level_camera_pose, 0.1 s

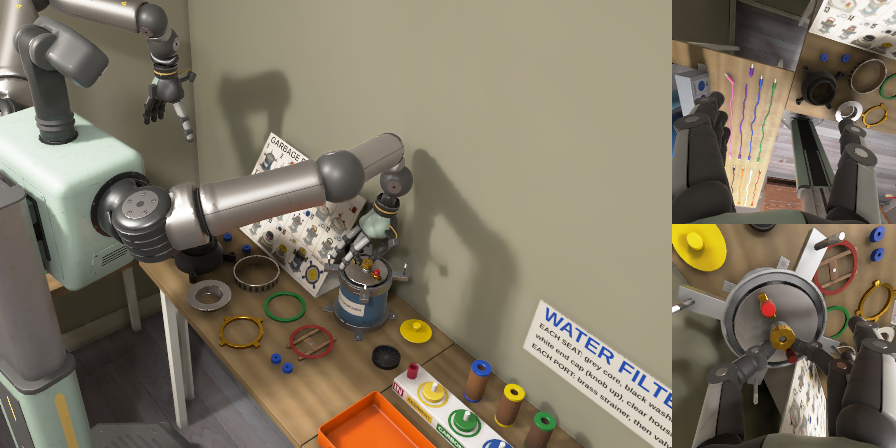R 150 1021 1216, -20 98 -6, -89 -21 -40, 16, tips 0 -18 144, 23 78 145, 0 15 145, -23 78 145. L -379 853 1518, 0 100 -1, 76 -1 -65, 126, tips 0 76 145, 23 -74 147, 0 -74 147, -23 -74 147. Base. Camera 1201, 4 60 80, 100 -7 0
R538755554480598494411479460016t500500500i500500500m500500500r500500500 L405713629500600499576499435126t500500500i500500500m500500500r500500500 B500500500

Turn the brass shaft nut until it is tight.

R538755553480598494411479460017t500499500m500501500
